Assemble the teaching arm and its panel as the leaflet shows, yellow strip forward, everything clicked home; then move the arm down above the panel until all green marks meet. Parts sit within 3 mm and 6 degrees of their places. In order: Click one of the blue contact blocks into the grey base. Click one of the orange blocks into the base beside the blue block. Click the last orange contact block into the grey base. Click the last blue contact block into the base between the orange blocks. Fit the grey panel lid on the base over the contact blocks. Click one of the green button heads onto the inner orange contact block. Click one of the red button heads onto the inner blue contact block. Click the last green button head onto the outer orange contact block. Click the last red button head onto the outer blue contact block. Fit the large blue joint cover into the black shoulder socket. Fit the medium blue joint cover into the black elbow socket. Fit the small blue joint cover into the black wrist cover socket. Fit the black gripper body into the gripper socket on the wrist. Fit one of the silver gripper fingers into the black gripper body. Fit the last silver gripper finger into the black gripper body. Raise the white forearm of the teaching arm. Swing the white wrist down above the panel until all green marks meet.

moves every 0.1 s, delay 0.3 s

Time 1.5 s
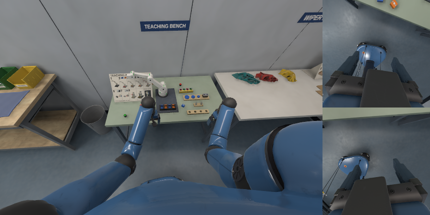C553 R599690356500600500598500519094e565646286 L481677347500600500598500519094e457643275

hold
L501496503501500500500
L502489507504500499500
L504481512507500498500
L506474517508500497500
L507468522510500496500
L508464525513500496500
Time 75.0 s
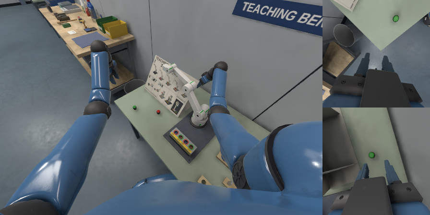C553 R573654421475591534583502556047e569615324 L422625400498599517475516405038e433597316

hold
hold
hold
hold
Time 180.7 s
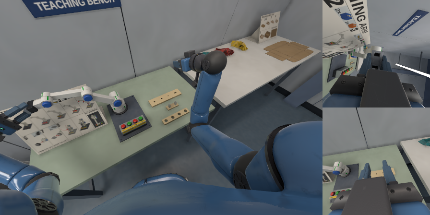C553 R520580383461547579588494547036e545630316 L344606332548499587500400499030e387631255

L500500501
L499500499
L498500497
L498500498
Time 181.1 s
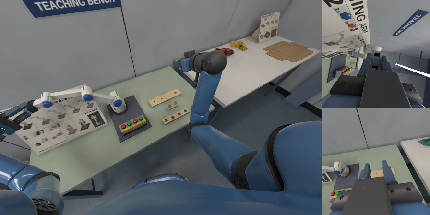C553 R520580383461547579588494547036e545630315 L343606331549500587500400499030e386630254

hold
hold
L498500498499500500510
L498500498499500500508
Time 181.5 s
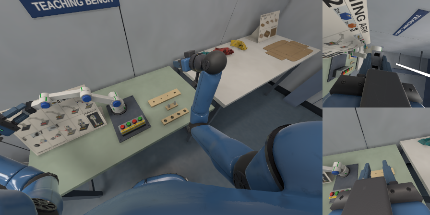C553 R520581383461547579588494547036e544630315 L342606330549500587500400499030e385630253

hold
L497500497
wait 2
L498499495
L494499488
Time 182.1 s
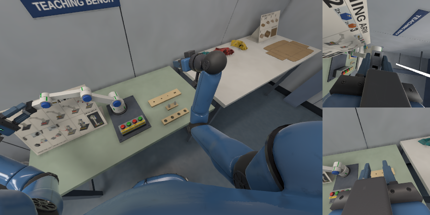C553 R520580383461547579588494547036e544630315 L342606330549500587500400500038e385630253

L491499483
L492500481501501501500
L498501482502502503500
L507503484502504505500
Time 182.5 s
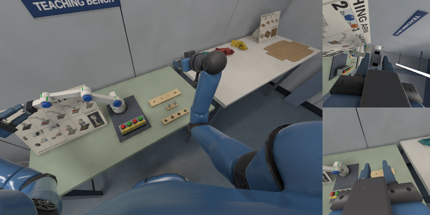C553 R520581383461547579588494547036e544630315 L340606326549500587500400500038e384629251

L518506486503506508500
L529509488504508512500
L538511493505509514500
L544513501505510514500
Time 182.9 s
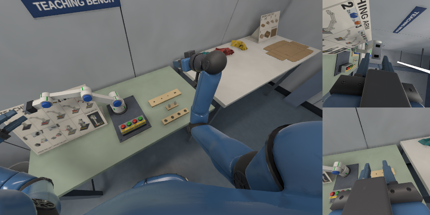C553 R520580383461547579588494547036e545630315 L343608318554501584508400496038e385631249

L548515509504511514500
L549515515504510514500
L549515518504510513500
L549515519503510513500
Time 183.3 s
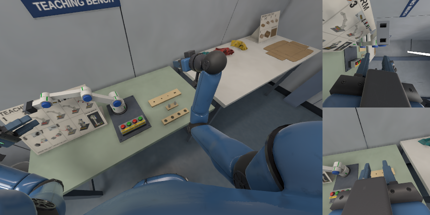C553 R520580383461547579588494547036e544630315 L359613317563507577526404488038e394638250

L548515520503510513500
L548514521503510512500
L547514521503509511500
L547515521503509512500
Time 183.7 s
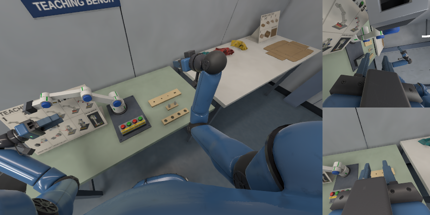C553 R520580383461547579588494547036e544630315 L383620327572519566544414476038e405643253

L547515521503509512500
L546514521503509512500
L546514521503509512500
L546514521502508511500
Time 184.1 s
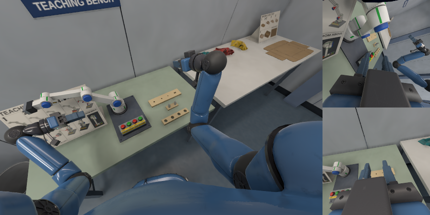C553 R520580383461547579588494547036e544630315 L402626335576528558554423467038e414646257

L546514521502508511500
L545514521503508512500
L546514521503509512500
L546514521503509512500
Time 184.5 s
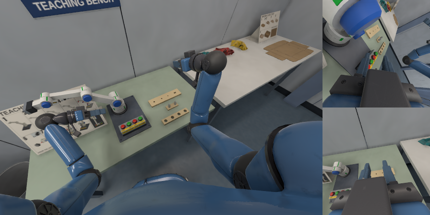C553 R520580383461547579588494547036e544630315 L423633345577540549562435456038e422647261

L545515521503508512500
L545515520503508512500
L545514520503508512500
L545514521503508512500
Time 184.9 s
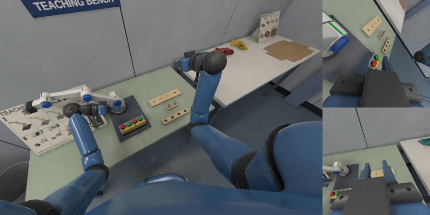C553 R520580383461547579588494547036e544630315 L444640354575553540566449444038e429646267

L545514521503508512500
L545515520503508512500
L545515520503508512500
L545515520503508512500
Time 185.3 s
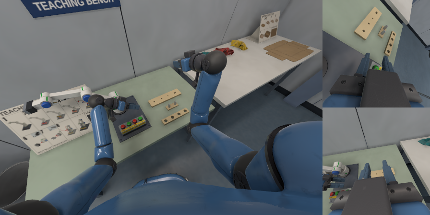C553 R520580383461547579588494547036e544630315 L467647365568566533565466432038e437644275

L545515520503508513500
L545515520504508513500
L543516519504508513500
L539516517503508512500
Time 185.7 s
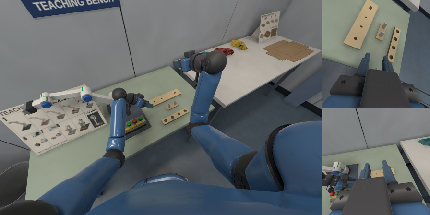C553 R520580383461547579588494547036e544630315 L487654374558577527561482423038e447638283

L532513514503506510500
L523509510503504508500
L513505506502503505500
L505502502
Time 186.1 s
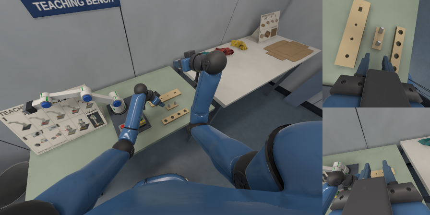C553 R520580383461547579588494547036e544630315 L503661380548584525553495416038e458631291

hold
hold
hold
L503505503
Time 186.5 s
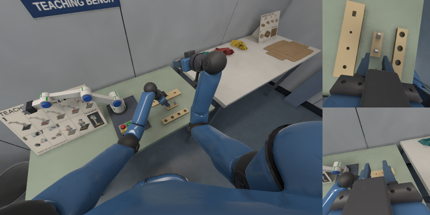C553 R520580383461547579588494547036e544630315 L508663382543587525550500414038e461629293

L506511505
L507512504
L506511503
L506510503
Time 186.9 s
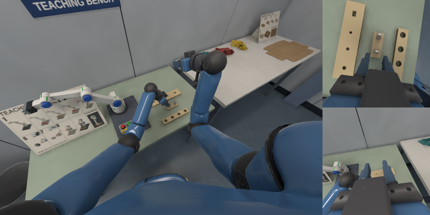C553 R520580383461547579588494547036e544630315 L510666384543587525550500414038e461628294

L506510503
L505510503
L505511502
L505510502
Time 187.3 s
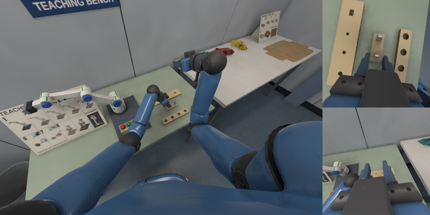C553 R520580383461547579588494547036e544630315 L512671385543587525550500414038e463627295

L505509503
L503505502
hold
hold
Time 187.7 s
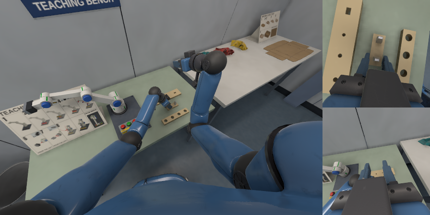C553 R520580383461547579588494547036e544630315 L515676387543587525550500414038e464625296

L499500499500499501500
hold
L500499500500500500462
hold
L500500500
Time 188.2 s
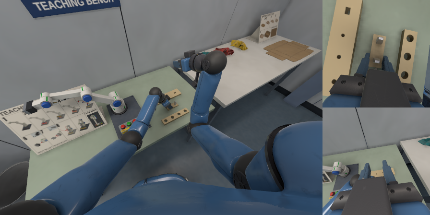C553 R520580383461547579588494547036e544630315 L515676386543587525551500414038e464625296

hold
hold
hold
L500495500
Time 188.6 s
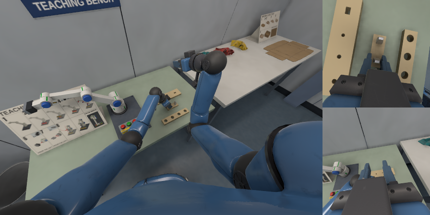C553 R520580383461547579588494547036e544630315 L515676387543587525551500414017e464625296

L500487500
L500480500
L500477500
L497480499500499499500
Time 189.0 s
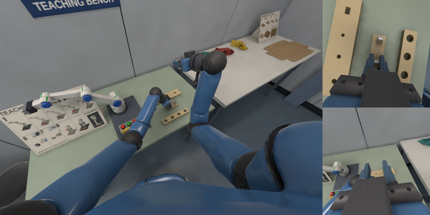C553 R520581383461547579588494547036e544630315 L515673386543587525551500414017e464625296

L492487497499498497500
L483490493498496494500
L473488489498494491500
L464488485497493490500
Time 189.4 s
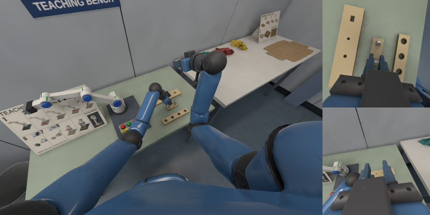C553 R520580383461547579588494547036e544630315 L513665386544586526553499415017e463626295

L458487483496493489500
L456487482496492488500
L455488481497491488500
L454488481497492488500
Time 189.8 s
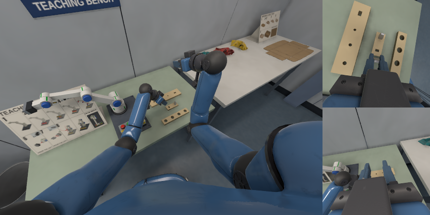C553 R520580383461547579588494547036e544630315 L501660381552581527559489420017e453634288

L454489481496492489500
L454489481496492489500
L453490481497492489500
L453491482497492489500
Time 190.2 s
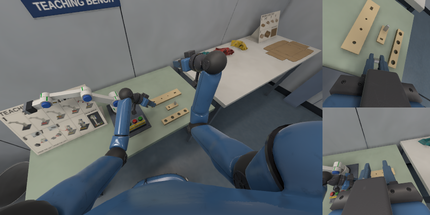C553 R520580383461547579588494547036e544630315 L478654371563571532566472431017e442642278

L453491482497492489500
L453491482497492490500
L453492483497492490500
L452492484497492489500
